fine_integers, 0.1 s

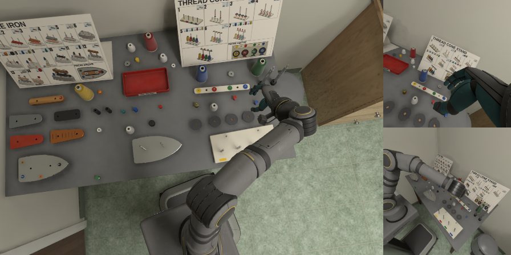R 409 -320 299, 14 35 -93, 92 -38 0, 42, tips 13 12 104, 18 67 105, 3 67 105. Base. Camera 250 -39 1095, 18 -7 -98, -36 -93 0
40899,-31952,29852,-24029,-16070,-4645,4176,1289,1235,10415,1772,6685,10521,349,6657,10483,0,0,0

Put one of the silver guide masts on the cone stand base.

40663,-31886,30001,-24039,-16072,-4642,4204,1318,1182,10399,1769,6703,10523,344,6628,10418,1046,-207,-207
